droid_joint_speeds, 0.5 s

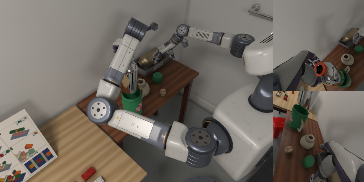R joints 86 27 -89 53 115 -60 -48, 706 -134 176, 0 0 -100, 40 92 0, 96, tips 15 -14 122, 21 107 123, 4 109 124, -13 108 121, -28 106 101. L joints 89 36 -53 98 60 -105 50, 596 179 407, 1 0 -100, -100 -3 -1, 44, tips 14 -15 125, 21 -75 125, 4 -74 125, -12 -68 121, -27 -70 109. Torso joints 668. Base. Camera -128 548 1010, 61 -34 -72, -52 -85 -3

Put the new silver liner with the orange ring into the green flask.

[0.00, 0.01, 0.00, 0.01, 0.00, 0.00, 0.00, 0.00, 0.000, 0.000, 0.000, 0.000, 0.000, 0.000, 0.000, 0.000, 0.000, 0.000, 0.000, 0.000, 0.000, 0.000, 0.000, 0.04, 0.02, -0.06, 0.04, 0.04, 0.02, 0.06, 0.70, 0.002, 0.001, 0.002, 0.000, 0.000, 0.000, 0.000, 0.000, 0.000, 0.000, 0.000, 0.000, 0.000, 0.000, 0.000, 0.001, 0.000, 0.000, 0.000]
